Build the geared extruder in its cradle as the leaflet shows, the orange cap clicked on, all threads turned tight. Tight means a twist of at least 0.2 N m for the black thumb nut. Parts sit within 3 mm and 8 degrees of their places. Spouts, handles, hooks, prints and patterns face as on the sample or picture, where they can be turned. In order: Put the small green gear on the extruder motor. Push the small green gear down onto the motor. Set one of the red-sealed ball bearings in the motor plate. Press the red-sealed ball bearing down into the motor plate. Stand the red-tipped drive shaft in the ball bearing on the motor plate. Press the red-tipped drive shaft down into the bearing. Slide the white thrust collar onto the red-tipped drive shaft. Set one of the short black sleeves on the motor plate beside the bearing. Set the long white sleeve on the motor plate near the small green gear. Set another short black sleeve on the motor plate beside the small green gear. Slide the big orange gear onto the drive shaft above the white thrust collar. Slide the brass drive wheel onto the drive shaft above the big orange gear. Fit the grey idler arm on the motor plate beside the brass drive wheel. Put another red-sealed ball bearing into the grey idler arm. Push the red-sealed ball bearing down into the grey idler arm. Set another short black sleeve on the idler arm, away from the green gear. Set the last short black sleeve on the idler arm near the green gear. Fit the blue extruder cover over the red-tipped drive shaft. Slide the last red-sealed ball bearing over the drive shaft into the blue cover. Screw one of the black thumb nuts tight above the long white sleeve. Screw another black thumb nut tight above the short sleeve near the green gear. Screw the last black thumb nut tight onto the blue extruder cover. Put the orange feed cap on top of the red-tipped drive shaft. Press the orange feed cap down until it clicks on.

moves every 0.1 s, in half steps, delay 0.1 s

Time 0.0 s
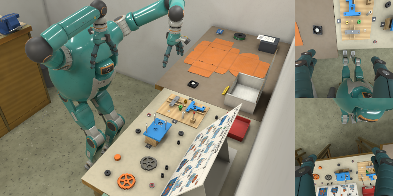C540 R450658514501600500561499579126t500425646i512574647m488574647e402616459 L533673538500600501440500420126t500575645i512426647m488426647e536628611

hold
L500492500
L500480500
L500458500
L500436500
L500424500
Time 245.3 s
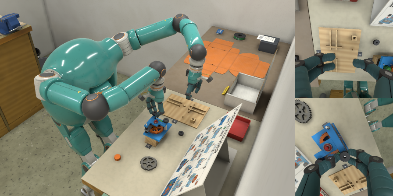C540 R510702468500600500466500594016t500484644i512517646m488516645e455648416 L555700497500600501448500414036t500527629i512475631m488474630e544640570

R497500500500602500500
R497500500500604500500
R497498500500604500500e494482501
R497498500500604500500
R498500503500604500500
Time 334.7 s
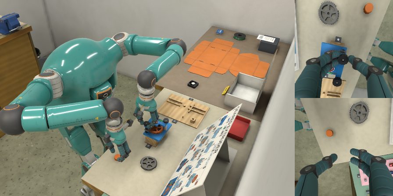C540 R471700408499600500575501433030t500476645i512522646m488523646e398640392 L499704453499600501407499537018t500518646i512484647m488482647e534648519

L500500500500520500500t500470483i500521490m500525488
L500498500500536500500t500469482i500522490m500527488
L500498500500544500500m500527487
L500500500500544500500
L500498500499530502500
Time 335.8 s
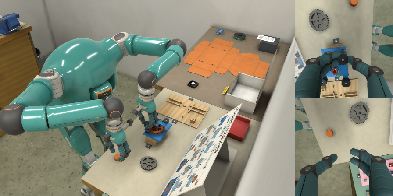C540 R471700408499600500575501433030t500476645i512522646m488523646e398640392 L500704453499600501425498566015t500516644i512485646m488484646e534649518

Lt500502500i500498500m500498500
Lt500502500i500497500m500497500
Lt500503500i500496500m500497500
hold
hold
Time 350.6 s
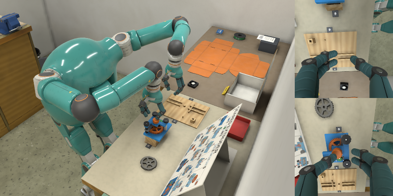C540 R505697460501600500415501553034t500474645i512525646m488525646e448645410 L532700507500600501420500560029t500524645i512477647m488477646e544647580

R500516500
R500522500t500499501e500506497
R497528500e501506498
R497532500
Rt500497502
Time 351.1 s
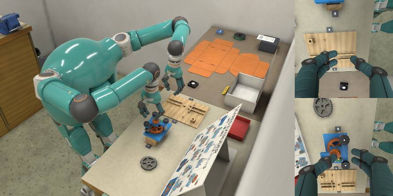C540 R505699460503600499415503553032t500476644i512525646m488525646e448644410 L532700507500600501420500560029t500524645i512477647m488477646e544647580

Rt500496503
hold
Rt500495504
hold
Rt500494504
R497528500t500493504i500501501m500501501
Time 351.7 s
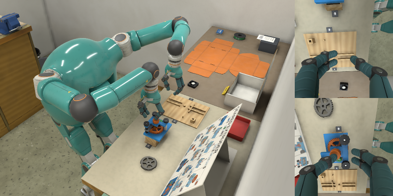C540 R505698460504600499415504553032t500476645i512525646m488525646e448644410 L532700507500600501420500560029t500524645i512477647m488477646e544647580

R497518500t500493504
R497506500t500493503m500501500
R500506500t500493503
R501506498t500494502
R500496497t500495501
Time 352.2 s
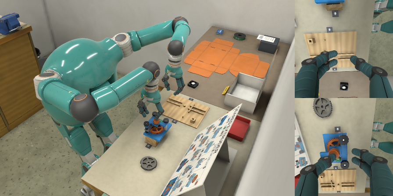C540 R505698460502600500415502553037t500472647i512526647m488526646e448644410 L532699507500600501420500560029t500524645i512477647m488477646e544647580

R497484490
R485470471t500499499
R470462450t500503498
R461462432t500504498
R457466424e436486461
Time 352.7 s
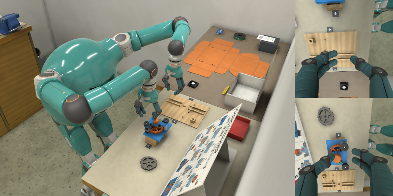C540 R499690450501600500415501553038t500471646i512526647m488526646e439642405 L532699507500600501420500560029t500524645i512477647m488477646e544647580

R457468422t500502499e433486466
R457468424e433490469
R461474435e444492477
R469478446
R479486461499500502500
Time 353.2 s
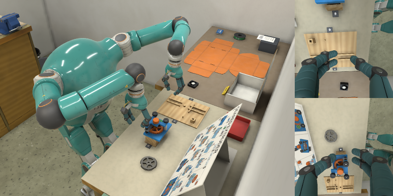C540 R488682431501600501415501553036t500473645i512526647m488526646e423639397 L532699507500600501420500560029t500524645i512477647m488477646e544647580

R488492476
R494498488
hold
R500500500
hold
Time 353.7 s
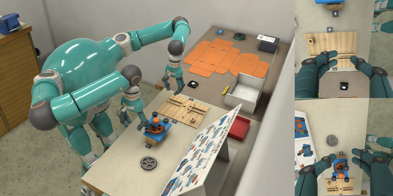C540 R487681428501600500415500553036t500473645i512526647m488526646e420639396 L532699507500600501420500560029t500524645i512477647m488477646e544647580

hold
hold
hold
hold
hold
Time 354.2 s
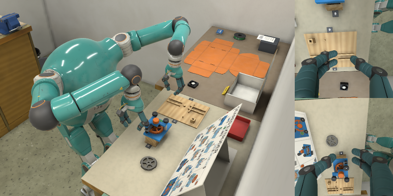C540 R487681428501600500415500553036t500473645i512526647m488526646e420639396 L532699507500600501420500560029t500524645i512477647m488477646e544647580

hold
hold
hold
hold
hold
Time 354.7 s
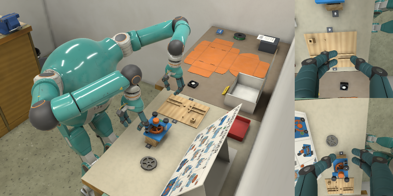C540 R487681428501600500415500553036t500473645i512526647m488526646e420639396 L532699507500600501420500560029t500524645i512477647m488477646e544647580

done
